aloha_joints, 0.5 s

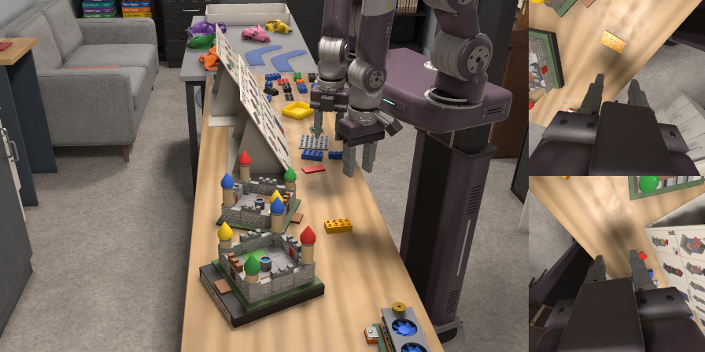R joints -40 28 10 134 -1 8 -7, 271 -13 181, 0 0 -100, 75 -66 0, 43. L joints 0 22 16 137 1 5 -87, 307 189 185, 1 0 -100, -100 -7 -1, 43. Torso joints 802. Base. Camera 940 1109 770, -35 -80 -48, -92 40 0
[0.000, 0.392, 0.277, 2.386, 0.015, 0.079, -1.519, 0.45, -0.696, 0.491, 0.179, 2.334, -0.020, 0.132, -0.131, 0.45, 0.802, 0.000, 0.000, 0.000]

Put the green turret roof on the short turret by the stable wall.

done
